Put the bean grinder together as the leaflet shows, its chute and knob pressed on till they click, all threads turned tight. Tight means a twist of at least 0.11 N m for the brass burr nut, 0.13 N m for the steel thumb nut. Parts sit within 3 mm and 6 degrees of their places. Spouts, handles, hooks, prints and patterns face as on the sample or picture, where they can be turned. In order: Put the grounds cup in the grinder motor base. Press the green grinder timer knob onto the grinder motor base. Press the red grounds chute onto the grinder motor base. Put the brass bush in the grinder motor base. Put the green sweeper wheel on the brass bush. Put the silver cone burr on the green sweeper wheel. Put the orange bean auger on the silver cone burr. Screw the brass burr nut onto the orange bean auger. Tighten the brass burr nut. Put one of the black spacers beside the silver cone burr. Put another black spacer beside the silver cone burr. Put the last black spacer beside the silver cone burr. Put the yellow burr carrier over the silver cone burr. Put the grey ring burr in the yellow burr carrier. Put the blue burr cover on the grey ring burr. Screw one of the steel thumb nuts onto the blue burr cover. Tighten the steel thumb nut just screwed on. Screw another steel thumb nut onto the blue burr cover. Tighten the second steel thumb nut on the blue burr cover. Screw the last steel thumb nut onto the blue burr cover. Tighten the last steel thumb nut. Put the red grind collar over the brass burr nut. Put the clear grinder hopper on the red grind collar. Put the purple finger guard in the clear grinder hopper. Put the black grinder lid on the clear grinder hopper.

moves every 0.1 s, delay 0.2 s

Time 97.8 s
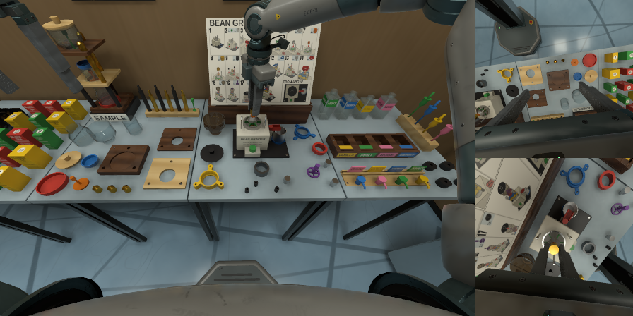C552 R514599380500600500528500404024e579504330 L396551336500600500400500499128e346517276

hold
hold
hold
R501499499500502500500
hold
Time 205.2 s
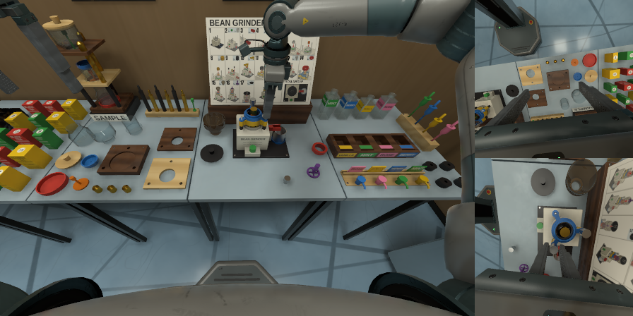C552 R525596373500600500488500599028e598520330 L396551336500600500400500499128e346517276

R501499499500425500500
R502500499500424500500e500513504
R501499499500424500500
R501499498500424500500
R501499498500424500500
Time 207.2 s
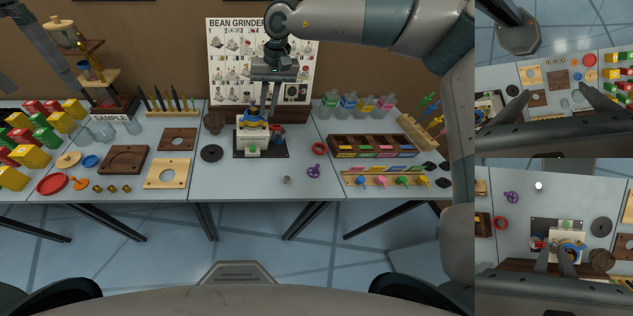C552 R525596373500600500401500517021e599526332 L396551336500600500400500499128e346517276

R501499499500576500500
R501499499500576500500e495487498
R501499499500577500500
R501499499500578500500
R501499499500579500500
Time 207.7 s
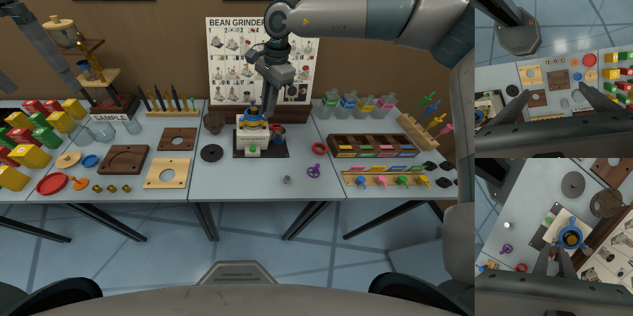C552 R525596373500600500476500597021e598520330 L396551336500600500400500499128e346517276

R501499498500579500500e493484497
R500499498500579500500
R500499498500579500500
R500499498500579500500
R500499498500579500500e490483497
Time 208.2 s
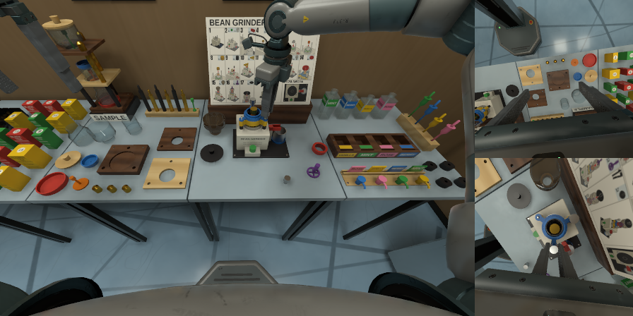C552 R525596373500600500575500566021e596513329 L396551336500600500400500499128e346517276

R500499498500579500500
R500499498500580500500
R500499498500580500500e487481495
R500499498500579500500
R500499498500579500500
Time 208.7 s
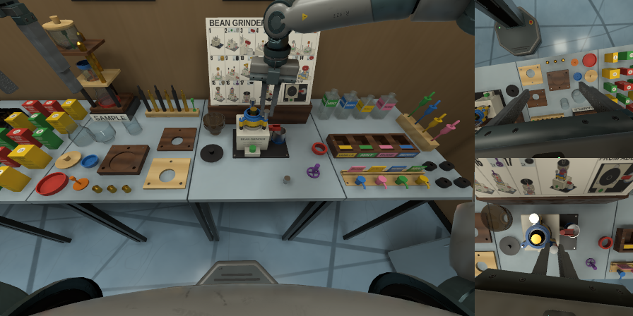C552 R525597373500600500596500474021e594507327 L396551336500600500400500499128e346517276

R500499498500579500500
R500499498500579500500e481477494
R500499498500576500500
R500499498500565500500
R500499499500550500500
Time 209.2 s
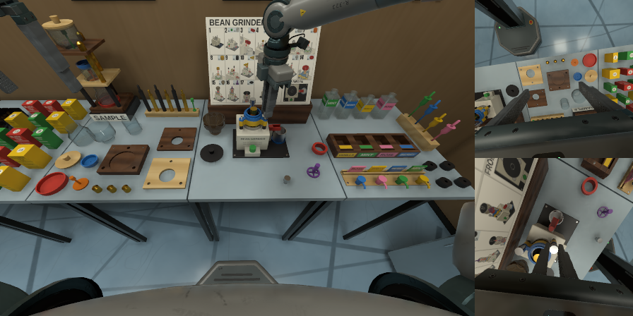C552 R525596373500600500520500402021e588499324 L396551336500600500400500499128e346516276

R500499499500530500500
hold
hold
hold
hold
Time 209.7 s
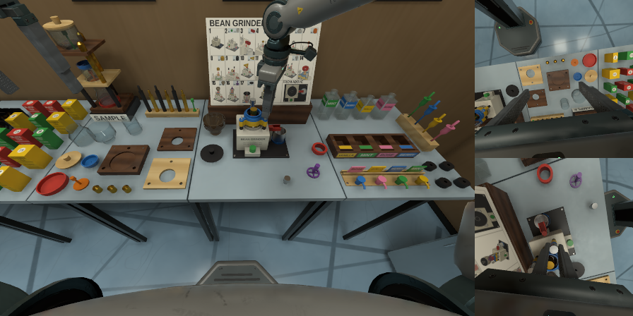C552 R525597374500600500456500410021e583493322 L396552336500600500400500499128e346517276

R500499499500500500510
R500499499500500500507
hold
R501499498500487500500
R501499498500468500500
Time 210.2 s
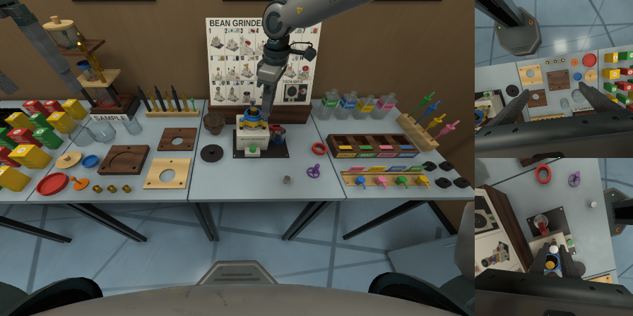C552 R525597374500600500455500411028e583493322 L396552336500600500400500499128e346517276

R502500498500448500500
R502500499500434500500
R502500499500426500500
R501499499500422500500
R501499499500420500500e513524508
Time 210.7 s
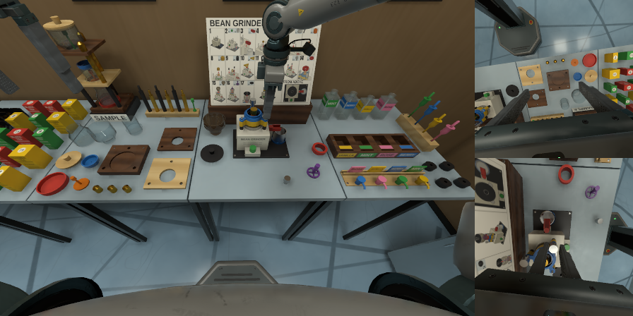C552 R525597373500600500510500401028e588499325 L396552336500600500400500499128e346517276

R501499499500420500500
R501499499500420500500
R501499499500420501500
R502500499500420500500e508521507
R502500499500420500500
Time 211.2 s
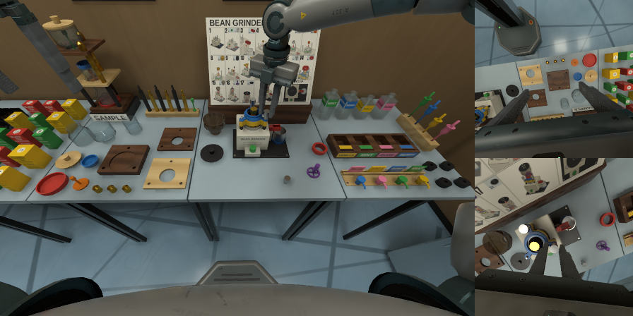C552 R525596373501600500589500454028e593506327 L396551336500600500400500499128e346517276

R501499499500421500500
R501499499500422500500
R501499499500423500500e504517505
R501500499500424500500
R501499499500424500500
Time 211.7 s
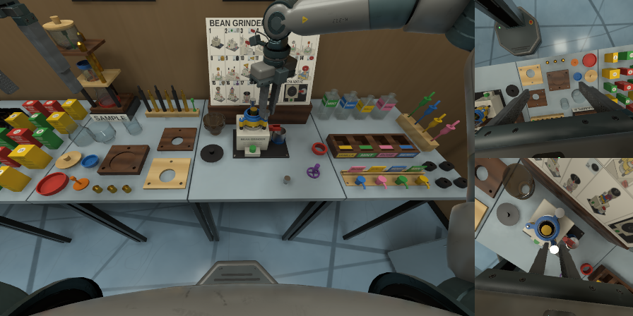C552 R525597373500600500581500559028e597514329 L396552336500600500400500499128e346517276

R501499499500424500500e502515504
R501499499500424500500
R501500499500424500500
R501499499499424500500
R501499499500424500500e500513504
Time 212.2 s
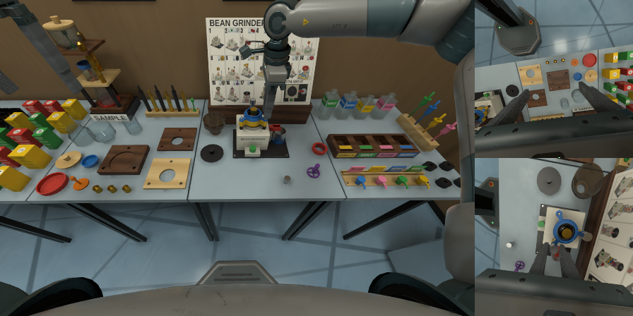C552 R525597373500600501478499597028e599521331 L396551336500600500400500499128e346517276

R501499499500424500500
R501499499500424500500
R501500498500424500500
R501500499500424500500e499511503
R501499499500425500500
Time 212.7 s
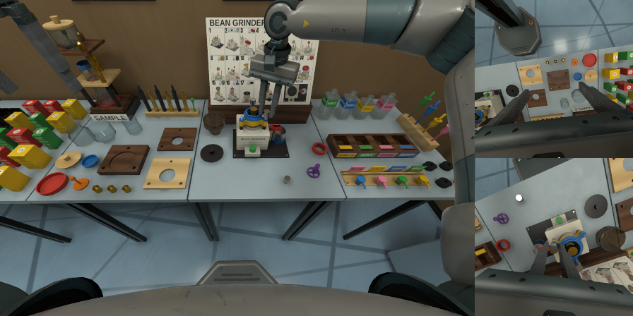C552 R525597373500600500408500539028e600525331 L396551336500600500400500499128e346517276

R501499499500435499500
R501499499500448500488
R501499499500467500500
hold
hold
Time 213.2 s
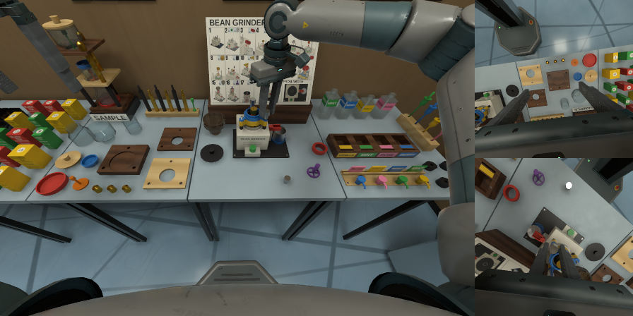C552 R525596373500600500416500446026e600529332 L396551336500600500400500499128e346517276

R501500498500500500500
R501500498500517500493
R501500499500537500504e497494500
R501500499500556500500
R501500499500567500500
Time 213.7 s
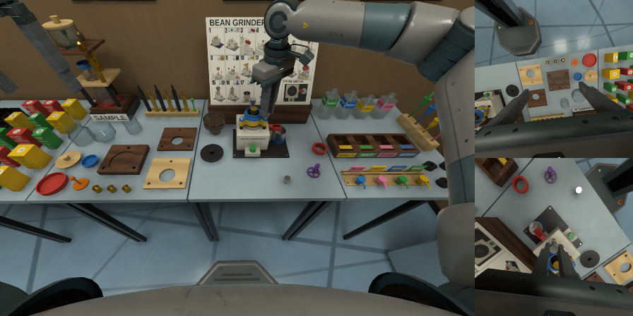C552 R525596373500600500422500438021e600530332 L396551336500600500400500499128e346517276

R501500499500572500500
R501500498500574500500e497490499
R501500498500575500500
R500500498500575500500
R500500498500575500500
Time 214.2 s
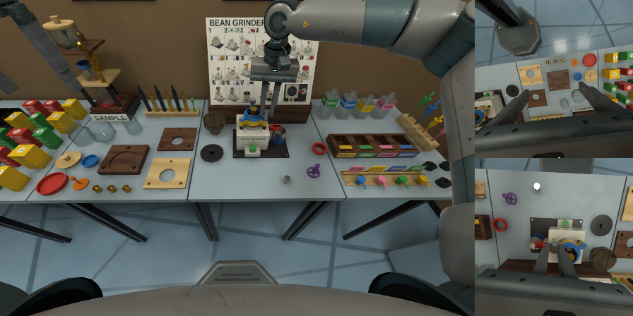C552 R525597374500600500405500530021e599525331 L396551336500600500400500499128e346517276

R500500498500575500500e495488498
R500500498500576500500
R500500499500577500500
R501500499500578500500
R501500499500579500500e493485498
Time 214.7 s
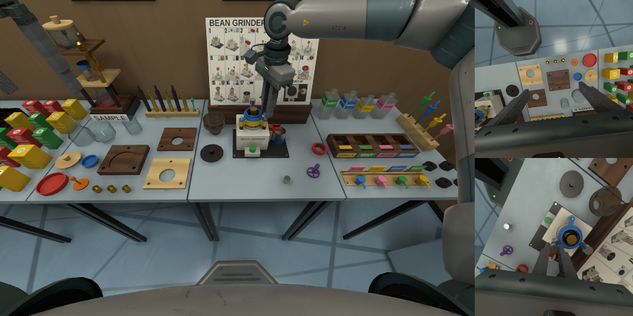C552 R525596373500600500478500598021e598520330 L396551336500600500400500499128e346517276

R500500499500579500500
R500500499500580500500
R500500499500579500500
R500500499500579500500e490483497
R500500499500579500500
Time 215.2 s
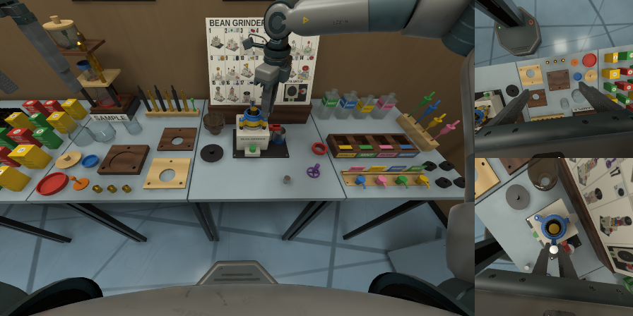C552 R525597374500600500577500564021e596514329 L396551336500600500400500499128e346517276

R500500499500579500500
R500500499500580500500
R500500499500580500500
R500500499500579500500e486480495
R500500498500579500500
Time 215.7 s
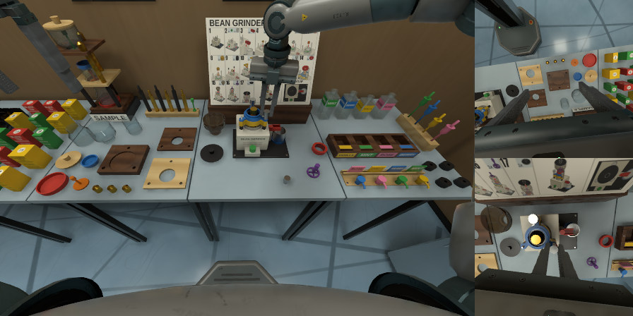C552 R525597374500600500596500471021e594508327 L396551336500600500400500499128e346517276

R500500498500579500500
R500500498500579500500
R500500498500572500500
R500500499500559500500
R500500499500541500500
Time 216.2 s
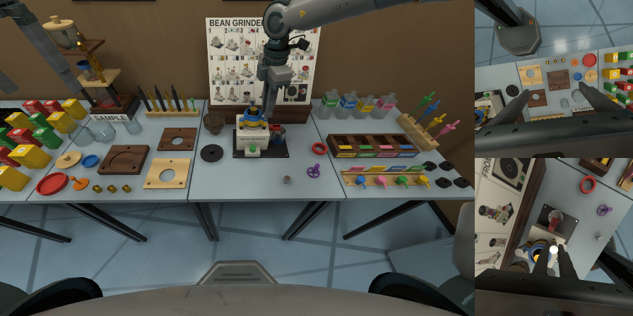C552 R525597374500600500517500401021e589499325 L396551336500600500400500499128e346517276

R500499499500523500500
hold
hold
R500499498500501500500
hold
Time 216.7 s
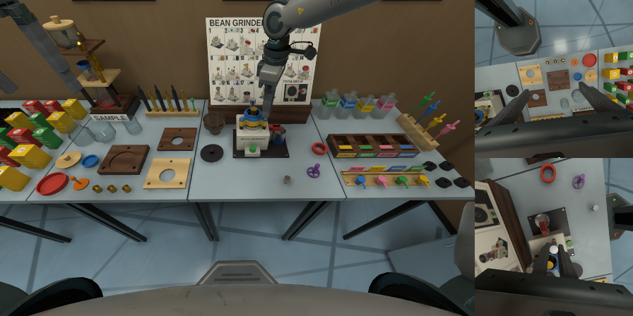C552 R525597374500600500461500408021e585495323 L396551336500600500400500499128e346517276

hold
R500499498500499500510
R500499498500499500507
hold
hold
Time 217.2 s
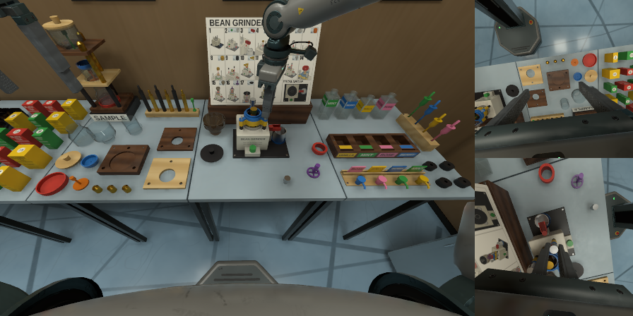C552 R525597373500600500460500408026e585494323 L396551336500600500400500499128e346517276

R502500500500497500500
R502500500500480500500
R501499499500461500500
R501499499500441500500e511517507
R501499499500430500500
